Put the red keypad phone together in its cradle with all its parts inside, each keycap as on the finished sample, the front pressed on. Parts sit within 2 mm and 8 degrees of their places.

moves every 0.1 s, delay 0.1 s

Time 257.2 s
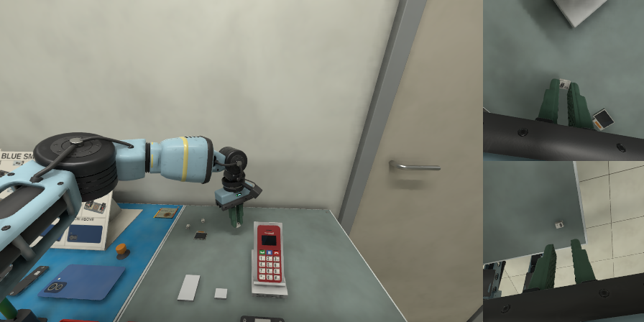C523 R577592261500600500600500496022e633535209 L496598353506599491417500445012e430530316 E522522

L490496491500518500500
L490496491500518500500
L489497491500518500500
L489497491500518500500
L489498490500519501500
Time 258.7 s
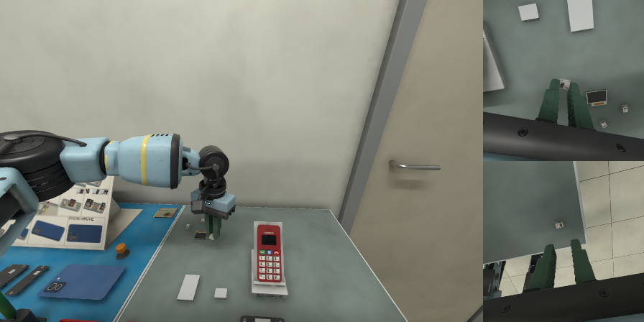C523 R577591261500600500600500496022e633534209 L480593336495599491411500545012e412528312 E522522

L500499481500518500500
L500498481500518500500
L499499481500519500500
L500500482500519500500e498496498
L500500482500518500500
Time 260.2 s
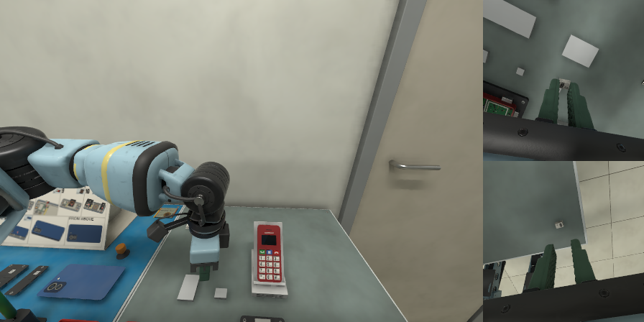C523 R577592261500600500600500496022e633534209 L480592310490599498485501599012e410526311 E522522

hold
L500500500
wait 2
L501500499500502500500
L502500497500504500500
L504500494500507500500
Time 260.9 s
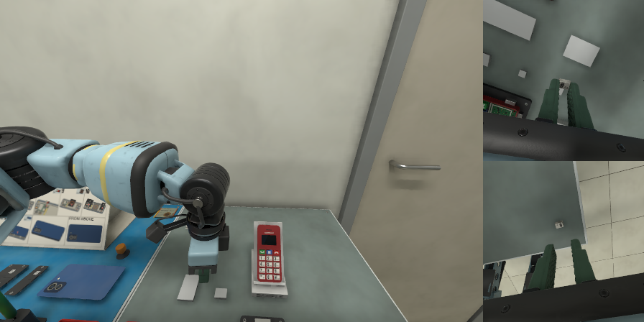C523 R577592261500600500600500496022e633534209 L481592309490599498488500599012e410526311 E522522

L506501492500511500500
L508501489500515500500
L509501487500517500500
L510502486500518500500
L510502487500518500500e512497502
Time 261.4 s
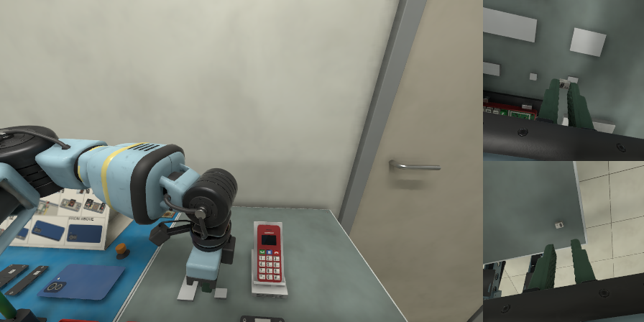C523 R577592261500600500600500496022e633534209 L484592304489599501511500599012e414526312 E522522

L510501487500518500500e512496502
L509501486500518500500e512498502
L509502486500518499500e512499502
L510502486499517500500
L510502486499518500500
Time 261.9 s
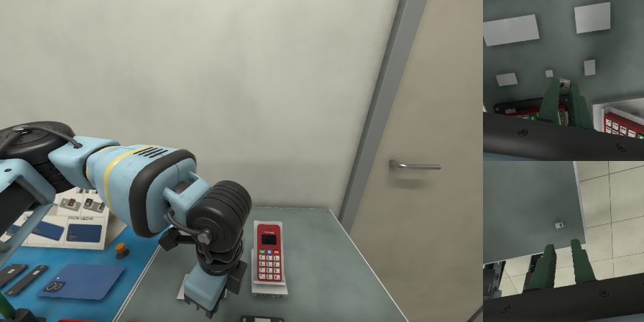C523 R577591261500600500600500496022e633534209 L489592297491599505543500590012e421525313 E522522

L509503487500518500500
L509503487500518500500
L510503487500518500500
L511502486500518500500
L510501486500518499500e515497500
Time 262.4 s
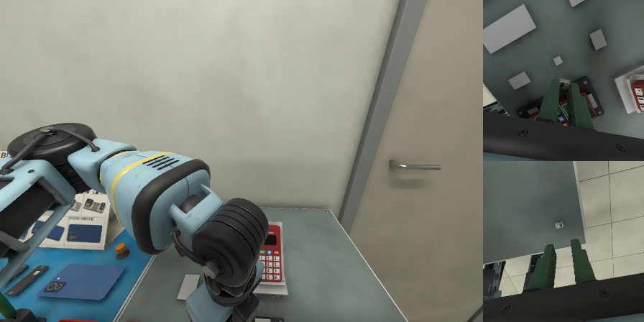C523 R577591261500600500600500496022e633534209 L494594289492599507571501571012e429525315 E522522

L509501487500518499500
L509502487500518500500
L510503485499518500500
L511502484500517500500
L513503482500518500500
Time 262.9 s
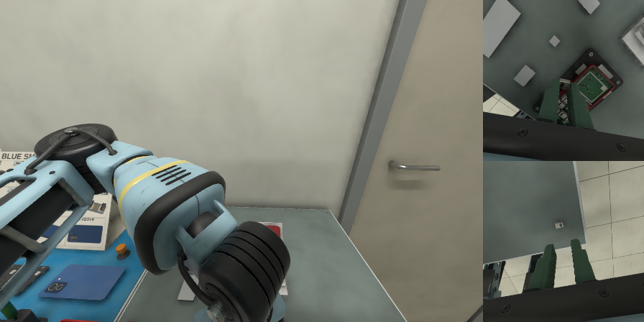C523 R577592261500600500600500496022e633535209 L500596282495599509590500543012e437526315 E522522

L514504480500518500500
L516505479500518500500e528500496
L518506479500517500500e529500495
L517507480499515500500
L514508483499513500500
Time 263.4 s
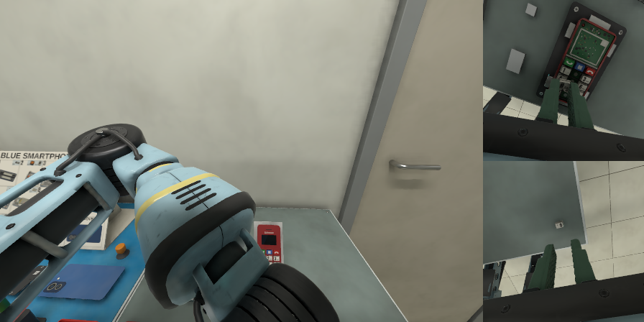C523 R577591261500600500600500496022e633534209 L508597271498599511599500511012e451525314 E522522

L509508487500509499500
L506508491500506499500
L503506495500503500500
L502503498
L501501499500501500500
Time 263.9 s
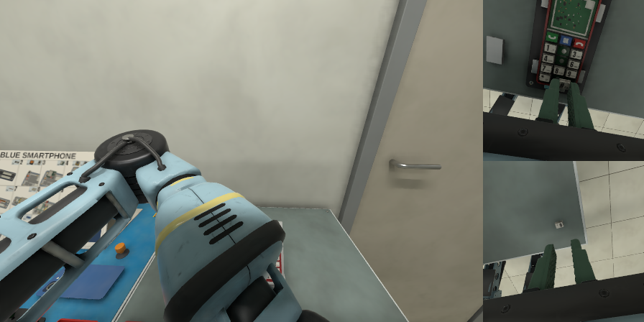C523 R577591261500600500600500496022e633534208 L513601265500599510600500495012e459528312 E522522

hold
hold
hold
L502501500500499500500
L504502500
L504503500
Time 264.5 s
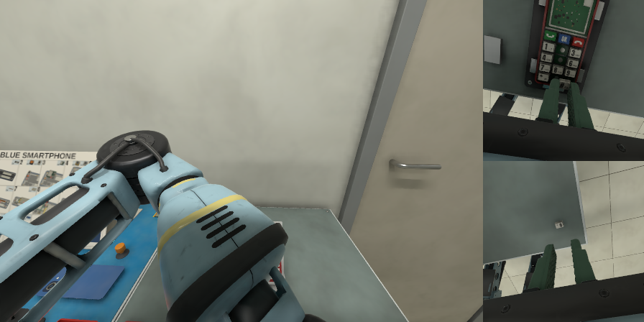C523 R577591261500600500600500496022e633534208 L513601265500599510600500495012e460528312 E522522

L501504500
hold
hold
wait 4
L501500500
L501501500
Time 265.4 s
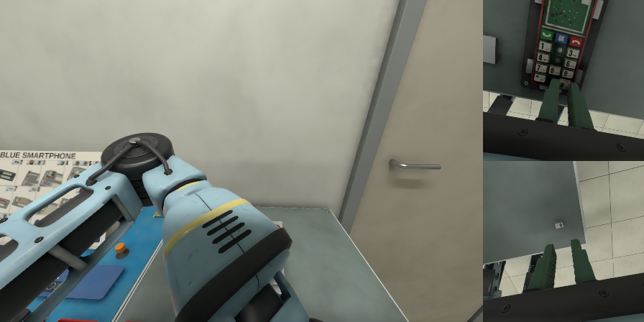C523 R577591261500600500600500496022e633534208 L514602265500599510600500495012e461529312 E522522

L501501500
hold
L501501501
hold
hold
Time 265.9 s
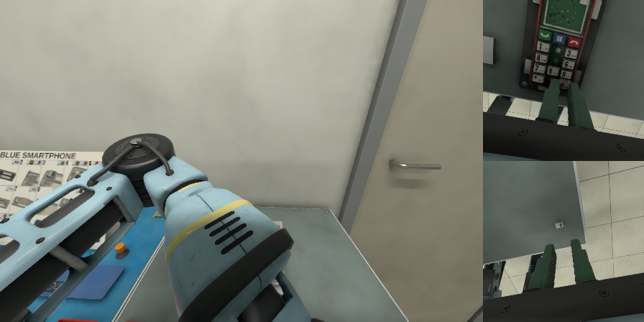C523 R577591261500600500600500496022e633534208 L514603265500599510600500495012e461529312 E522522

hold
hold
hold
L500501500
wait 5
L499500499
hold
L500500500
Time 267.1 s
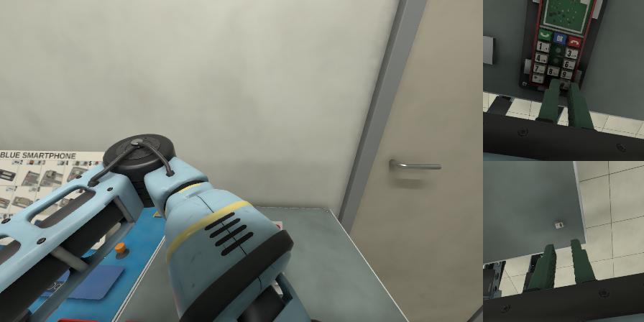C523 R577591261500600500600500496022e633534208 L514603265500599510600500495012e461530312 E522522

hold
L500501500
hold
hold
hold
L500500500500500500506
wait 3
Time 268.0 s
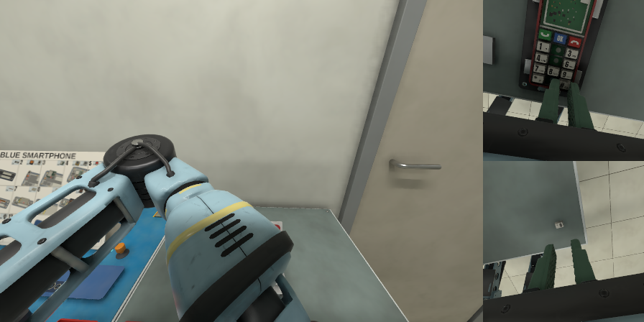C523 R577591261500600500600500496022e633534208 L514603265500599510600500495012e462530312 E522522

hold
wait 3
L500498500
L499496501
L497494504
L494493507
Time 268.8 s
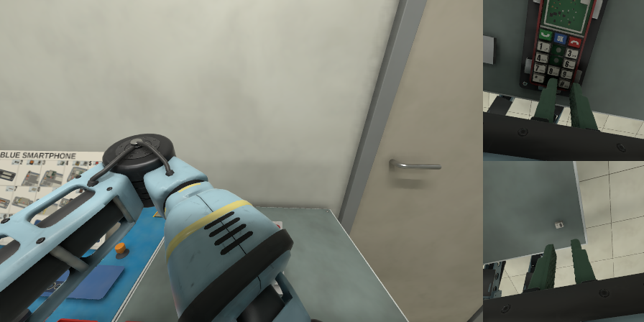C523 R577591261500600500600500496022e633534208 L514603265500599510600500495018e461529312 E522522

L489491514499500500500
L484490521
L479491527498500500500
L476493531e454500506
L473495533498500501500e451501503
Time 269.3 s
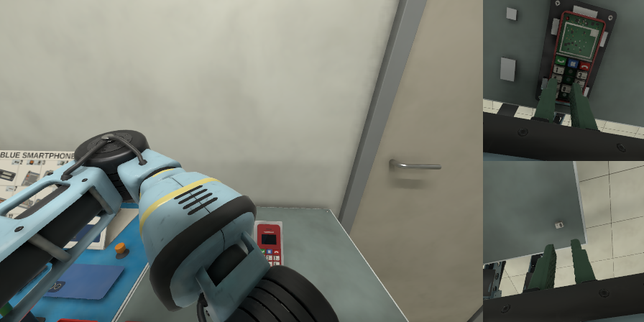C523 R577591261500600500600500496022e633534208 L507598274501600509600500495018e447529315 E522522

L472497533498500501504e450503501
L472498532
L472497533499500500500
L473499536499500500497
L475500539
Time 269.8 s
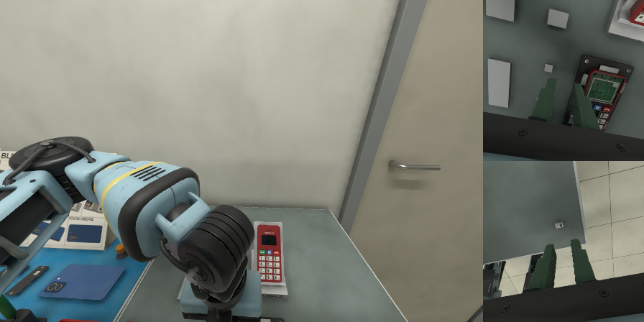C523 R577592261500600500600500496022e633535209 L492597291500600505600500495022e420532315 E522522

L477501539499500501500
L477501537e471506491
L479501537499499500500e476505491
L481502538e480505492
L479503539e484506493
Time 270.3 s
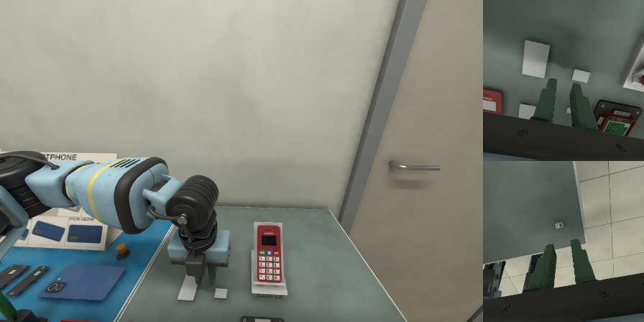C523 R577592261500600500600500496022e633535209 L480597312500600503600500495019e403537311 E522522

L478502539
L478502539500500500500
L479502538499500501500
L480501538
L481502538500499500500
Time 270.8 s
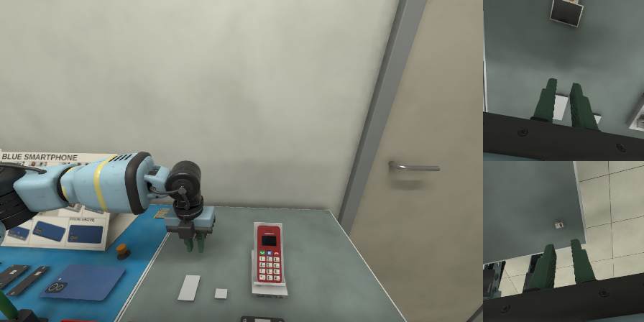C523 R577592261500600500600500496022e633535209 L468599333500600502600500496019e395541308 E522522

L481502537500499500500
L480502536499500500500
L480503535
Re500500499 L482506532e504500502
L486508527
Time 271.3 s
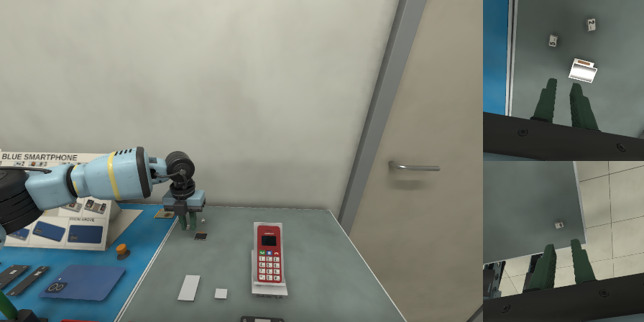C523 R577592261500600500600500496022e633535209 L457600353500600500600500496019e395543308 E522522

L490509520500499500500
L494510513
L497511507
L499508503
L499505502
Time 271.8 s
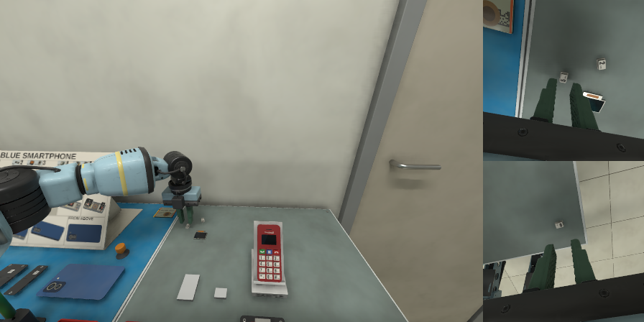C523 R577591261500600500600500496022e633533208 L452604362500600499600500497019e397543309 E522522

hold
L500501500
hold
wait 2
L500502500
L500504500
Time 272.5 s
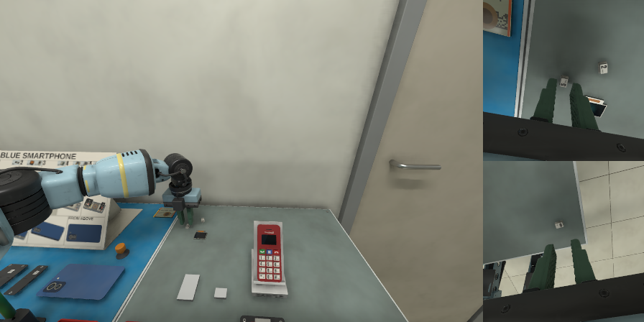C523 R577591261500600500600500496022e633534208 L452606363500600500600500497019e397544309 E522522

L500506500500499500500
L500506501
L500506501500499500500
L501504501500499500500
L501502500
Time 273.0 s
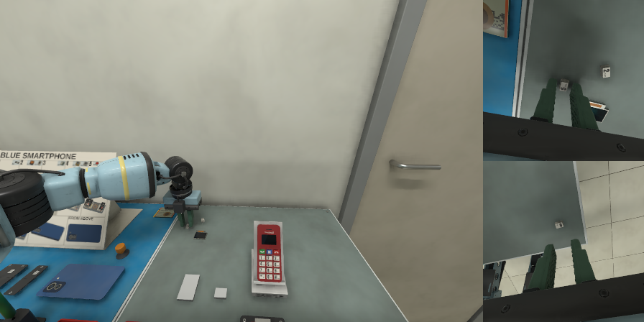C523 R577591261500600500600500496022e633534208 L452608363500600500600500498019e397545309 E522522

hold
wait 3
L499499500
hold
hold
hold
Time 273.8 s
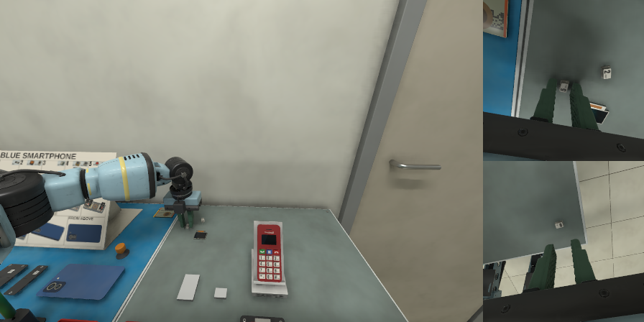C523 R577591261500600500600500496022e633534208 L452609363500600500600500499019e397545309 E522522

L500500500500500500496
hold
hold
L500500500500499500496
hold
L500500500500500500497
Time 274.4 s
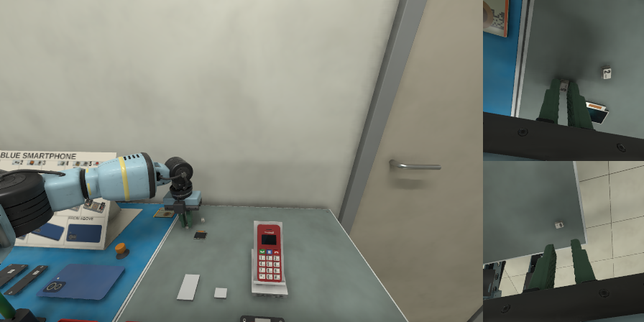C523 R577591261500600500600500496022e633534208 L452609363500600500600500500011e397545309 E522522

hold
L500500500500500500497
hold
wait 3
L501498500
L501496499500501500500
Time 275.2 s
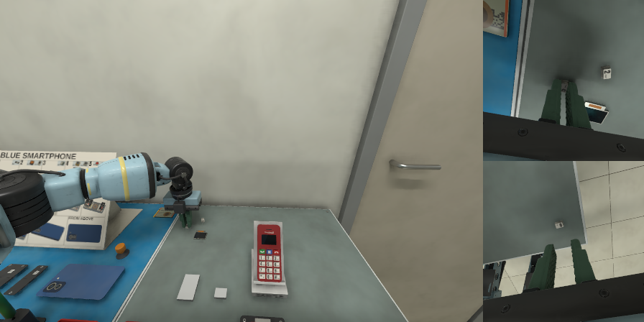C523 R577591261500600500600500496022e633534208 L452609363500600500600500500008e397545309 E522522

L502491496500503500500
L503486492500504500500
L507482486500507500500
L512482480500510500500
L517484476500513500500
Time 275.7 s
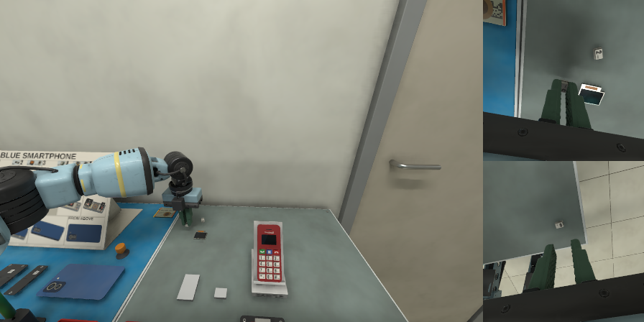C523 R577591261500600500600500496022e633534208 L455602358500600500600500491008e396543308 E522522

L519488473500516500500
L519493471500517500500e500493499
Re501503500 L519496470500517500500
L519499470499517500500
L518500469499518500500
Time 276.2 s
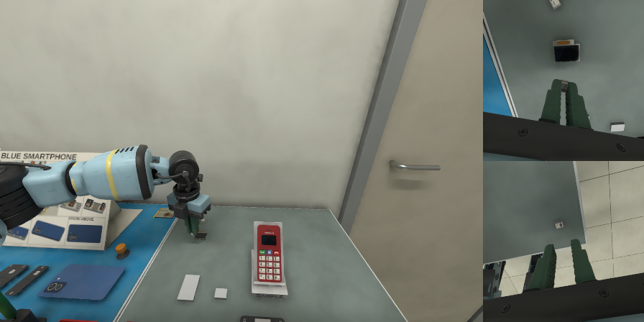C523 R577591261500600500600500496022e633534209 L465597343500600500592500462008e396540308 E522522

L518499468500518500500
L518500467500517500500e507495503
L519500468499517500500
L519499470499518500500
L518499470499518500500
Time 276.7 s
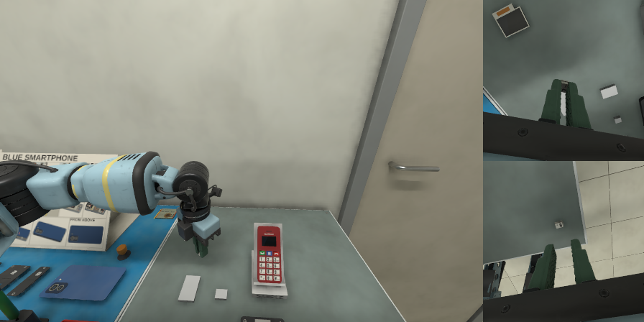C523 R577593261500600500600500496022e633535209 L475599327500600500575500434008e399540310 E522522

L518497471500517500500
L518498471500517500500
L518499469500518500500e517494505
L519500469499517500500e519493506
L519500468499517500500
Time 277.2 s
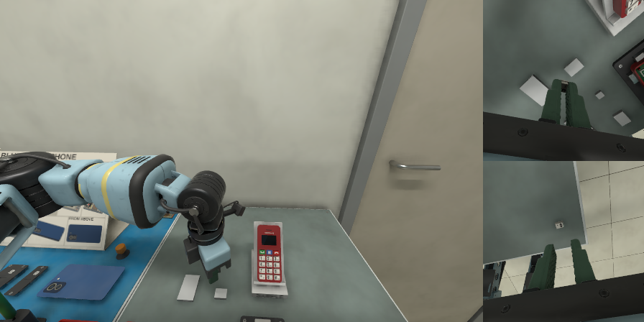C523 R576591261500600499600500496022e633534208 L484596310499600500549501413008e407536312 E522522

L522500468500517499500
L522503466500517500500
L524502466500516500500
L524504465499516500500e537496505
L522506465499516500500
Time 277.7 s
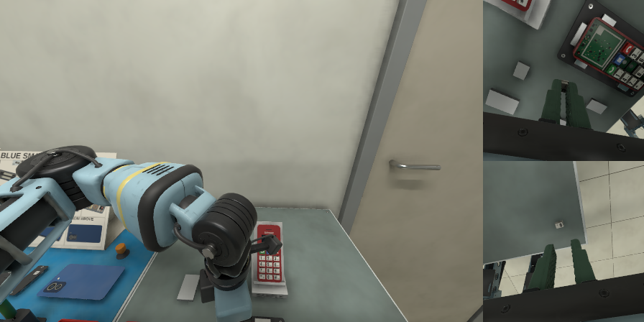C523 R577591261500600500600500496022e633534209 L497597292500600500520500402008e422536316 E522522

L521506466500515499500
L519506471500512499500
L516506476500509500500
L512505482500506500500
L508504488499503500500
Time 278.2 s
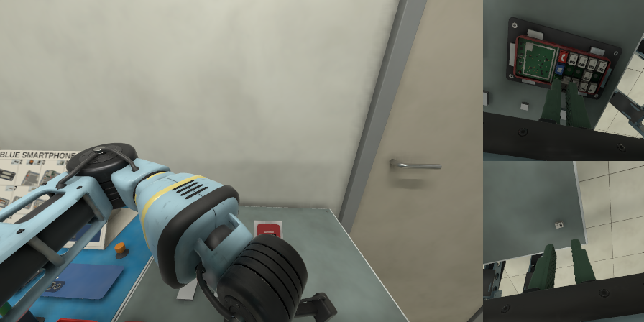C523 R577590261500600500600500496022e633534208 L507600276500600501497500400008e441535317 E522522

L504502493
L502501496
L501501498
hold
hold
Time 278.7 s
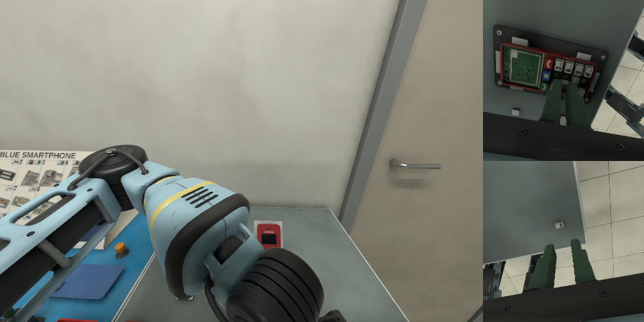C523 R577590261500600500600500496022e633534208 L509601273500600500495500400008e446535317 E522522

hold
L502500500
L504500499
L505499498
L504500498
L502501499
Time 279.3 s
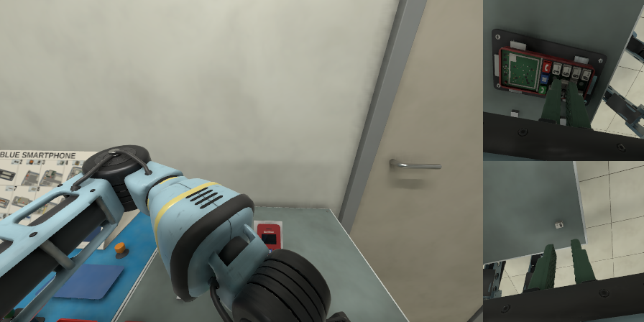C523 R577590261500600500600500496022e633534208 L510600272500600500495500400008e447535317 E522522

L500503500
L499503500
L499502500
hold
hold
hold
